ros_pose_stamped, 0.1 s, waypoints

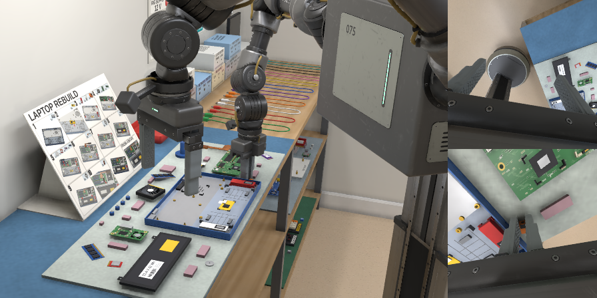R 134 -553 27, 0 0 -100, -84 -55 0, 11. L 531 123 371, 0 0 -100, 34 -94 0, 110. Base. Camera 742 982 766, -31 -88 -37, -95 31 4
right_pose: {position: {x: 0.1336, y: -0.5526, z: 0.0271}, orientation: {x: 0.879, y: -0.477, z: -0.001, w: 0.000}}
right_gripper: {position: 0.0109}
left_pose: {position: {x: 0.5307, y: 0.1233, z: 0.3706}, orientation: {x: -0.985, y: -0.174, z: 0.000, w: 0.002}}
left_gripper: {position: 0.1100}
base: {forward: 0.0000, left: 0.0000, turn_left: 0.000}

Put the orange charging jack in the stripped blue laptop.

right_pose: {position: {x: 0.1296, y: -0.5580, z: 0.0274}, orientation: {x: 0.881, y: -0.474, z: 0.000, w: 0.002}}
right_gripper: {position: 0.0003}
left_pose: {position: {x: 0.5309, y: 0.1238, z: 0.3700}, orientation: {x: -0.986, y: -0.168, z: 0.001, w: 0.001}}
